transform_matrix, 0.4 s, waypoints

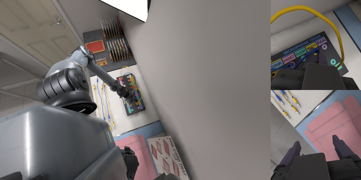R 39 -54 228, -22 17 -96, 78 -57 -28, 94. L 295 255 122, 44 -43 -79, -71 -70 -1, 15. Head 64 68. Camera 185 51 993, 16 34 -93, 90 -44 0
right matrix: 0.590 0.776 -0.222 0.039 0.808 -0.565 0.168 -0.054 0.005 -0.279 -0.960 0.228; gripper: 0.094
left matrix: 0.551 -0.711 0.437 0.295 -0.563 -0.703 -0.434 0.255 0.616 -0.007 -0.788 0.122; gripper: 0.015
head: 1.117 1.187

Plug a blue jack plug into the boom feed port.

right matrix: 0.590 0.776 -0.223 0.039 0.808 -0.565 0.169 -0.054 0.005 -0.279 -0.960 0.228
left matrix: 0.563 -0.711 0.422 0.295 -0.551 -0.703 -0.449 0.255 0.616 0.021 -0.788 0.115; gripper: 0.000
